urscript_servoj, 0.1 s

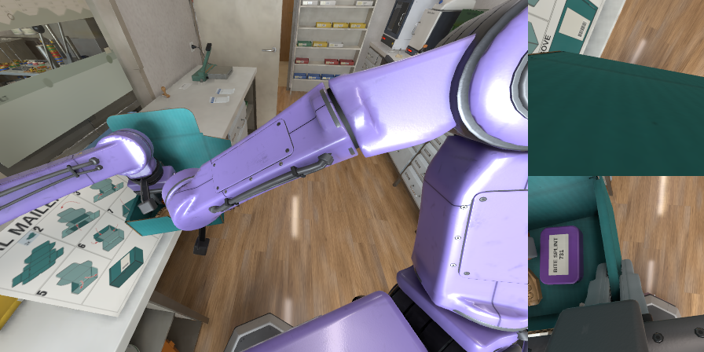R joints 156 3 55 119 -53 -64 123, 432 2 202, 56 -10 -82, -18 -98 0, 13. L joints 114 42 76 106 -53 -96 81, 515 134 171, 20 -3 -98, -17 -98 0, 49. Torso joints 781. Base. Camera 127 -25 597, 65 -22 -73, -32 -95 0
servoj([2.7290, 0.0483, 0.9607, 2.0688, -0.9191, -1.1144, 2.1533]) # right
rq_move(219) # right
servoj([1.9815, 0.7385, 1.3224, 1.8528, -0.9331, -1.6727, 1.4193]) # left
rq_move(121) # left
set_torso([0.781])
set_base([0.000, 0.000, 0.0000])

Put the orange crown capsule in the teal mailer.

servoj([2.7311, 0.0495, 0.9604, 2.0725, -0.9243, -1.1095, 2.1581]) # right
rq_move(254) # right
servoj([1.9686, 0.7408, 1.3161, 1.8601, -0.9557, -1.6559, 1.4184]) # left
rq_move(131) # left
